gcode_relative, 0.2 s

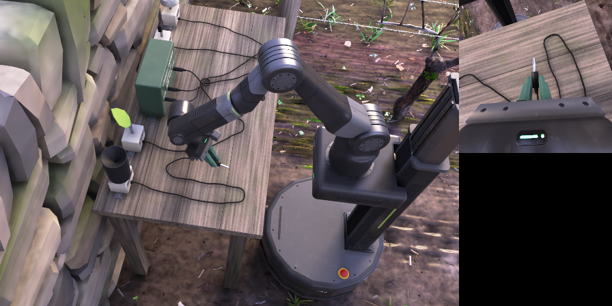R 515 85 64, -47 12 -88, 25 97 0, 13. Base. Camera 444 813 1334, 2 -52 -86, -99 -12 5

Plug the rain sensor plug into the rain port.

G91 G1 X10.2 Y-40.9 Z18.4 A-0.1 B-0.1 C-17.9 S0.3
